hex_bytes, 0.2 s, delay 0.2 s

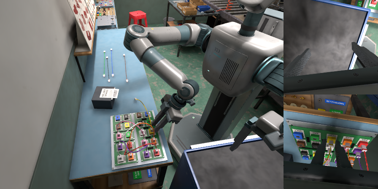R 58 650 442, -47 88 -8, 16 0 -99, 27. L 308 446 170, 0 100 0, -47 0 88, 128. Base. Camera 1509, -1 70 72, 100 1 0

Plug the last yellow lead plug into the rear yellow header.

7C06D065289089C97DCA3800800800800800800000800800800
